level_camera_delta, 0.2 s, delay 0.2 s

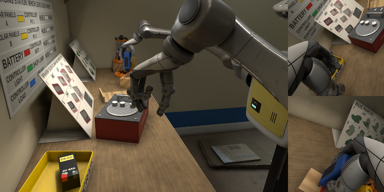R -104 269 1325, -1 100 -3, -95 0 32, 36, tips 14 23 134, 24 75 135, 7 75 135, -12 74 131. L 22 207 455, 0 100 0, 85 0 -52, 33, tips 15 -26 134, 26 -76 135, 7 -76 135, -11 -44 71. Base. Camera 1271, 1 36 93, 100 -2 0

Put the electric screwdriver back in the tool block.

R500512500500500500502t500499500i500501500m500501500r500501500 L500500500500500500501t500500500i500500500m500500500r500500499
